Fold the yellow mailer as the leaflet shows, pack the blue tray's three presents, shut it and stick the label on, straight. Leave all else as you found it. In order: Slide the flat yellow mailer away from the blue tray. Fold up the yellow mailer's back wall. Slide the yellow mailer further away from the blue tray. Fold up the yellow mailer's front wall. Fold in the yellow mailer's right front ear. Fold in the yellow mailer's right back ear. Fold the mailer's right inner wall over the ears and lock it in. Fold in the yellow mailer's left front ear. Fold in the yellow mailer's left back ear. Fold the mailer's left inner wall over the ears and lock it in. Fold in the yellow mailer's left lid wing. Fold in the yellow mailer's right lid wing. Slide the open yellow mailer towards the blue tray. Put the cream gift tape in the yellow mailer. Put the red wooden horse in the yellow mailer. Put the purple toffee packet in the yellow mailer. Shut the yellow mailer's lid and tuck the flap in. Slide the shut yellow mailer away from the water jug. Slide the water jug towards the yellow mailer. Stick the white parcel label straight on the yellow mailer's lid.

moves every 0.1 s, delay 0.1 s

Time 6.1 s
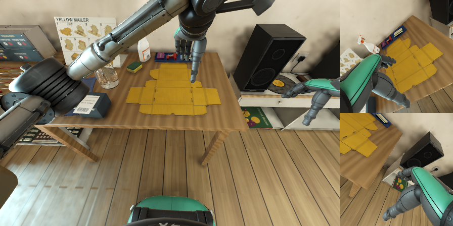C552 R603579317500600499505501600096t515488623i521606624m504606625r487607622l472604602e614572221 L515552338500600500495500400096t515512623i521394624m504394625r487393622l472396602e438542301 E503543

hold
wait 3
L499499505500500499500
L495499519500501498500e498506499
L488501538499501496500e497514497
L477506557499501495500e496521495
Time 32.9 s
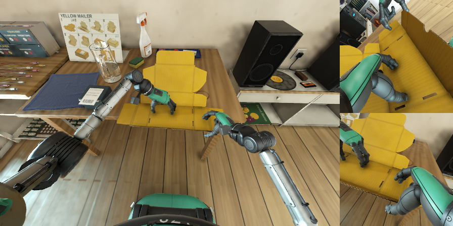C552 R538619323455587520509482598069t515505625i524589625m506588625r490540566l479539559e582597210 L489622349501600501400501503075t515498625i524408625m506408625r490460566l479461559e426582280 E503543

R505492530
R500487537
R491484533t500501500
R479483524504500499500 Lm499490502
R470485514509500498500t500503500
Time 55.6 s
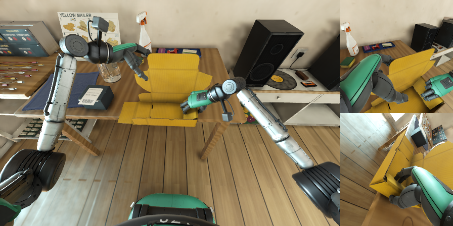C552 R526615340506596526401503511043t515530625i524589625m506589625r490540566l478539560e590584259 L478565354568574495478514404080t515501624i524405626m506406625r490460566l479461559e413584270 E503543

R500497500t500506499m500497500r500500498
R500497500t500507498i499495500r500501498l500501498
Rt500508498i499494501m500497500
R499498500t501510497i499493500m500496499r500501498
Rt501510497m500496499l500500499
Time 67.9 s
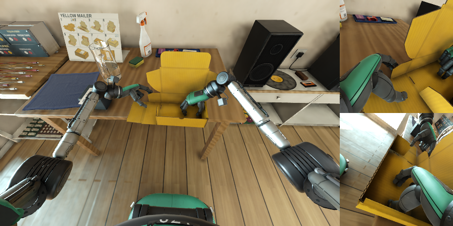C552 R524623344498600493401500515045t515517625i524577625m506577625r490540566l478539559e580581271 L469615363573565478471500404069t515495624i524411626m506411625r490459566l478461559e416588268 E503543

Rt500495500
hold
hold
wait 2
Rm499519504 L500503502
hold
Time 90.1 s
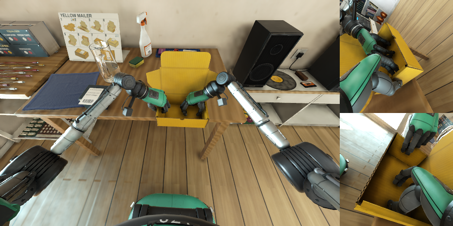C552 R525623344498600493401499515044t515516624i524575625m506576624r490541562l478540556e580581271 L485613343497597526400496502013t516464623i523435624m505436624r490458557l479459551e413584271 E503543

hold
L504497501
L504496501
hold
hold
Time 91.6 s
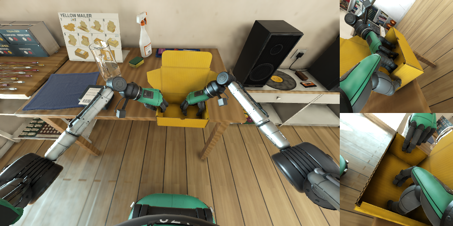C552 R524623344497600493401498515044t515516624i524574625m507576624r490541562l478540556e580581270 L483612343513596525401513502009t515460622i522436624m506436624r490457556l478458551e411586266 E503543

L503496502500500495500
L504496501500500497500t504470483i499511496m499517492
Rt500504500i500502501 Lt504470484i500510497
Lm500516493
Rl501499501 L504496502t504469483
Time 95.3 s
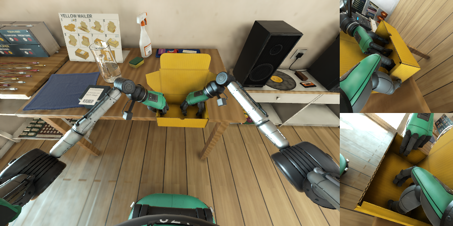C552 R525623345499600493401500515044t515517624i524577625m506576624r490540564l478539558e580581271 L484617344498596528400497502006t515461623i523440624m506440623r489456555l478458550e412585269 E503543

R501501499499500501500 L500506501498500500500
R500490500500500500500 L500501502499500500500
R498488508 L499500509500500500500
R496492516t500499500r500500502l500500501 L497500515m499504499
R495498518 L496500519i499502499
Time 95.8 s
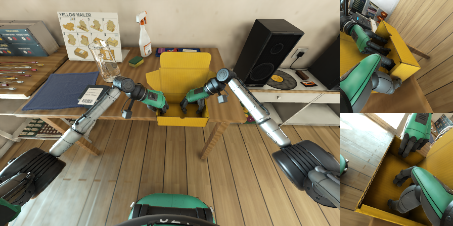C552 R524620345499600493401500515044t515518625i524577625m507577625r490540564l478539558e580580271 L483616345498596528400497502006t515460623i523439624m507439624r489457556l478458550e412584269 E503543

R497500513 L497501513
Rl501500501 Lm500506498
L500501500
hold
R500500500 L500500500
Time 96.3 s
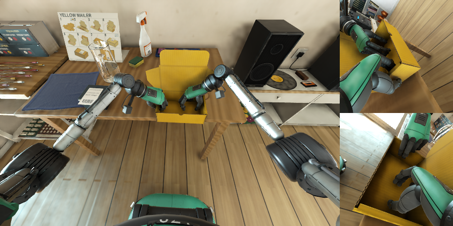C552 R523620350499600493401500515045t515517625i524577625m507577625r490540566l479539560e576577275 L482616350498596528400497502006t515460623i523439624m506439624r489457556l478458550e414583272 E503543

R499500503 L499500503t501492498
R499500506 L498500506
R498500511 L497500512t500494498i500501500m500505499
R497500516 L497501516t500492497m500505498
R496501514 L497501514500499500500t501491497i500502500m499506498
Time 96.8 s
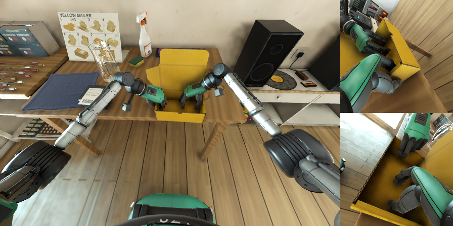C552 R522620353499600493401500515045t515517625i524577625m507577625r490540566l479539560e574576277 L481616353498596528400497502006t515460623i523439624m507439624r489457556l478458550e415583273 E503543

hold
Lt501490497m499507498
Li500502499m500507497
hold
hold
hold
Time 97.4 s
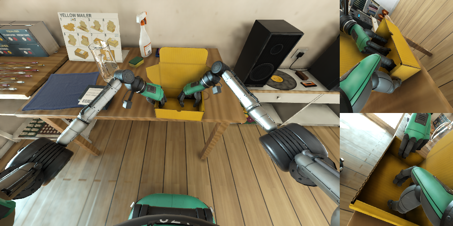C552 R522620356499600493401500515045t515517625i524577625m507577625r490540566l479539560e571574280 L481616355498596528400497502006t514460623i523439624m506439624r489457556l478458550e416582275 E503543

R500500501
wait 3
Lt501493498m500505498
L500500500t500498500i500501500m500501500
Lt500501500i500499500m500499500
Lt500501500i500498500m500499500
Lt500502500i500498500m500498500
Lt500503500i500497500m500498500
Lt500510500i500492501m500493500r500501502l500501501
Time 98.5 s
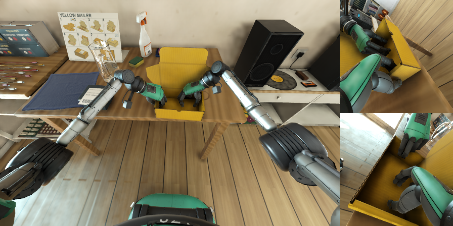C552 R522620356499600493401500515045t515517625i524577625m507577625r490540566l479539560e571574280 L481616355498596528400497502009t514462624i523438624m507437625r489457556l478458550e416582275 E503543

Lt501517500i500486501m500488500r500502506l501502505
Lt501520501i500482501m500484501r500501504l500502504
Lt501521501i500481501m500482501r501503506l501502505
Lt500517500i500484500m500485500r501503506l501501504
Li500492500m500492500r500502507l501501504
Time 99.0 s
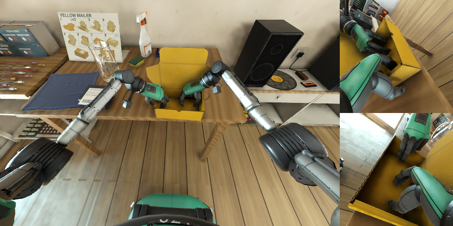C552 R522620356499600493401500515045t515517625i524577625m507577625r490540566l479539560e571574280 L481616356498596528400497502051t515484625i523417626m507419626r490459560l478460555e416582275 E503543

Li500499500m500498500r500500506l500500502
Li500503500r500499505l500500502
L500503501r500498505l500500501
hold
R501501499 L500497501498499501500r499498504
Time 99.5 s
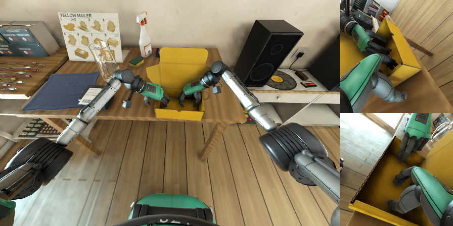C552 R522620356499600493401500515045t515517625i524577625m507577625r490540566l479539560e571574280 L481616356498596529400498501068t515495624i523412626m507412625r491461567l479461560e416582275 E503543

R504502497499501500500 L501480501493497501500r499498503
R507504495498502499500 L501465502487494501500
R506507495 L500464502481490500500r500500499
R503511496 L498474501476486500500r500501497
R501513498500501500500 L495481502475484499500r500501497
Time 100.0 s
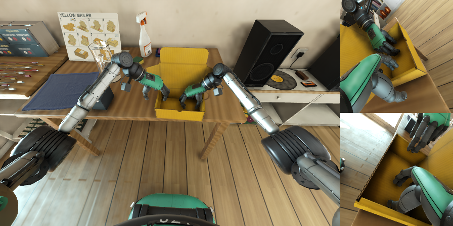C552 R524622354500600491401501517045t515517625i524577625m507577625r490540566l479539560e573575278 L481604355496600508400496491068t515495624i523412626m507412625r490459569l479461560e419577281 E503543

R500512500 L491483504476483496500r500500498
R501512499 L486487506479481493500r500500498
Rm499502502 L482490508481480491500
Rt501501500i500501500 L477493509483479489500r500500499
Rm499503502 L475493509485478488500
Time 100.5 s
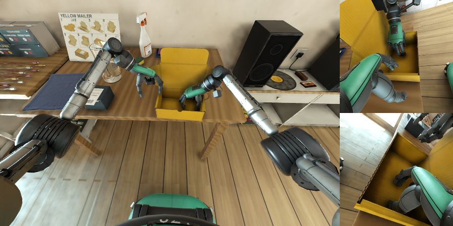C552 R524623355499600493402501517045t514516624i523576625m507575624r490540566l479539560e573576279 L475596356511595470408498461068t515495624i523412626m507412625r490460566l478461560e423571288 E503543

L475494509485477488500
Rm499504503 L476494509486477487500
Ri501502500 L477495509486477487500
Rt501502500 L478495509487477488500
Ri500501500m499505503 L483494510489476488500
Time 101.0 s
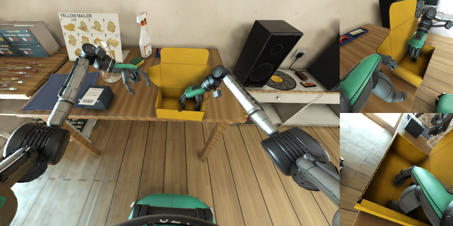C552 R524623354499600493401500517046t514515624i524578625m507575624r490540566l479539560e573576279 L464592360547578459432502427068t515495624i523412626m507412625r490460566l478461560e417574283 E503543

Rt502502500i500499500 L489494511492475488500
Rt502503500m499506503 L495494512494474489500
Ri500499500 L499494512495473489500
Rm498507504 L502495513496472489500
L505496515497473490500
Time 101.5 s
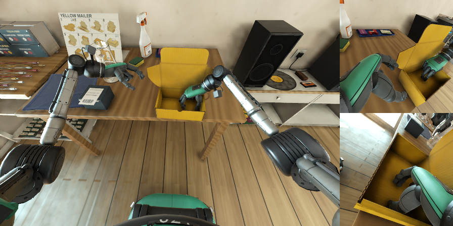C552 R524623354499600493401500517046t514516624i524577625m507575624r490540566l479539560e573576278 L461588366576561479472502404068t515495624i523412626m507412625r490460566l478461560e413582274 E503543

Rm498508504 L510499523497477490500
Rt502503500m499508504 L517503526498485492500
Rm499509504 L531511520498497495500
L536514509499505499500
L525510503500505500500
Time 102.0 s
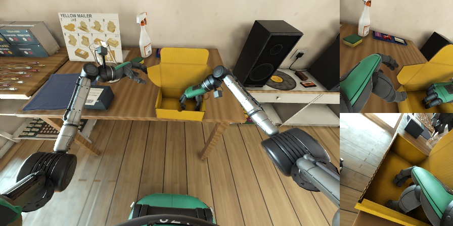C552 R524623354498600493401499517045t515517624i524577625m506575625r490540566l479539560e573576278 L470589375587550497497500400068t515495624i523412626m507412625r490460566l478461560e419587270 E503543

Rm499510504
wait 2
Rm499511504
Rt501501500
R501513500498500498500m499512504 L500502503
hold
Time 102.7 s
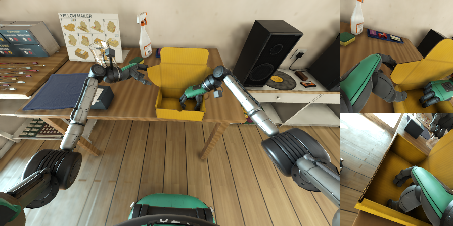C552 R524623355498600493401499517044t516517624i524577625m506576625r490540566l479539560e573576278 L474590375586550495494500400068t515495624i523412626m507412625r490460566l478461560e422587272 E503543

hold
R501512500498500499500m500513503
R502512500498500501500
hold
Rt500500501m500513503
Rt499500500 L500501502
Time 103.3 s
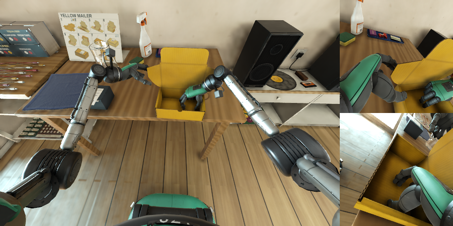C552 R524623355497600493401498517045t516518625i524577625m506578626r490540566l479539560e573576278 L474590375586550495494500400068t515495624i523412626m507412625r490460566l478461560e422587272 E503543

hold
Rm500511503 L500501500
Rt498499500 L499501486500499500500
Rt498499500 L500502471500497500500
R501513499t498498500 L505503463499493500500
L512502465499490500500
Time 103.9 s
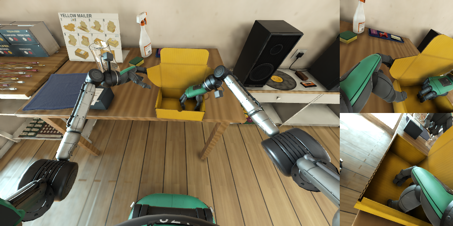C552 R524623355497600493401498517045t516517624i524577625m506578626r490540566l479539560e573576278 L474590367586550498497501400068t515495624i523411626m507411626r490460566l478461560e420590266 E503543

Rt497498500m500511503 L523501471499487500500
L533499479500485499500i501502500
L540496490500484499500i501504500
L542495501500483500500e536511493
Rt496498500 L540496512500483500500i502506500e533505505
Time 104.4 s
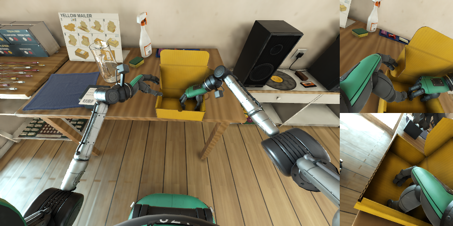C552 R524623355497600493402498517045t516517624i524577625m506577626r490540566l479539560e573576278 L487590357584550521524500403070t515495624i522408625m507412626r490460566l478461560e426599249 E503543

Rm500511502 L537499520500483500500e530501512
L533502525500483500500i502503501e530498517
L529503526500483500500e528496519
L519503519500489500500i501499501e518496513
R501513500499500500500t496497500 L506501507500497500500e503498506
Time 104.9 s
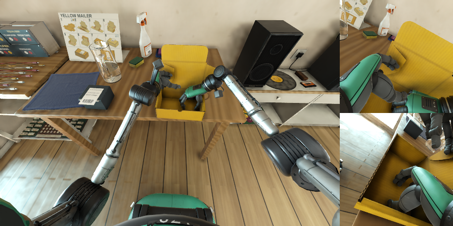C552 R524623355497600493402498517045t516517624i524577625m506578625r490540566l479539560e573576278 L502589367574550545552500414066t515495624i525416626m507412626r490460566l478461560e441600254 E503543

L490499491500506500500i500496500e469498500
Rt495497500 L476498480500512500500e443495496
L467499478499516500500i499496499
L463499482499518500500i499497499
L460498489499518501500i499497499
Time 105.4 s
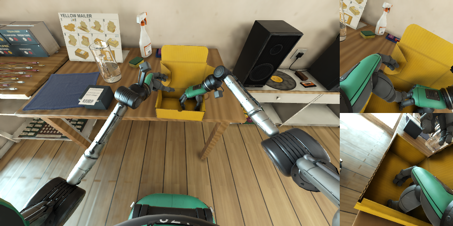C552 R524623355497600493402498518046t516517624i524577625m506578625r490540566l479539560e573576278 L494588359580550533538500408068t515495624i524412626m507412626r490460566l478461560e425598254 E503543

Rm500510502 L459499494500516501500i500499500
Rm500509502 L472499499500510500500
Rt494497500 L488500501i500501500
Li500501500
Rm500508502
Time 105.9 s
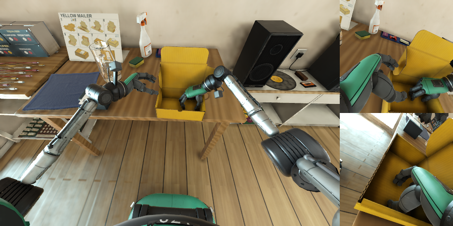C552 R524623355497600493402498518046t516517624i524577625m506579625r490540566l479539560e573576278 L481587356585550519521500402068t515495624i524411625m507412626r490460566l478461560e404588253 E503543

hold
Rm501507502
R502512500t494495500i500502500m501509502 L500501502t500498500i500502500m500501500
R502496500t494488500i500508500m501515501 L493503494499506506500i500501500
R501474500t493482500i500511500m500521501 L484506483499513515500t501494500i500503500m500503499r500500499l500500499
R504453499499502500500t498484499 L479507475499517521500t500497500i500504500m500503500r501500500l501500500
